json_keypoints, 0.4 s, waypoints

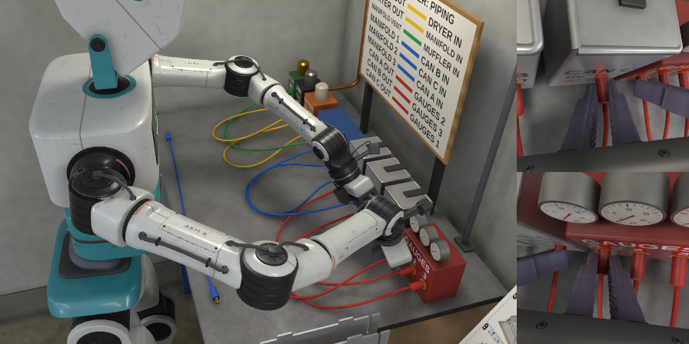R 650 -162 902, 37 36 -85, 12 -93 -35, 14. L 642 -92 903, 46 -38 -80, 11 -88 47, 14. Base. Camera 202 -976 1815, 13 78 -61, 99 -16 0
{"right": {"points": [605.7, -206.0, 1005.0, 648.3, -146.4, 908.3, 652.2, -178.5, 896.4]}, "left": {"points": [586.7, -47.1, 999.5, 643.8, -107.2, 911.1, 640.1, -77.1, 894.9]}, "base": [0.0, 0.0, 0.000]}

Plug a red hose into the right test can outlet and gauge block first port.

{"right": {"points": [603.9, -206.2, 1006.1, 645.4, -139.6, 912.1, 651.1, -185.6, 895.0]}, "left": {"points": [584.3, -47.7, 999.5, 642.7, -113.8, 914.5, 637.3, -70.5, 891.5]}, "base": [-0.7, 0.0, 0.000]}
